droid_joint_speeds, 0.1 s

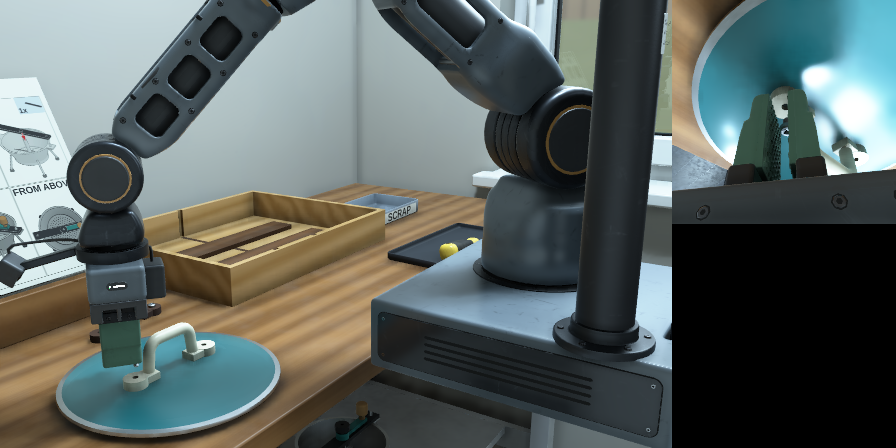R joints -52 42 96 0 42 -3, 366 385 61, 1 1 -100, 82 -57 1, 10. Torso joints 519. Base. Camera -207 797 368, 56 -79 -25, -81 -58 -1

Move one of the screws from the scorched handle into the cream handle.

[0.00, 0.10, -0.04, 0.00, -0.06, 0.00, 0.92, 0.000, 0.000, 0.000, 0.00]
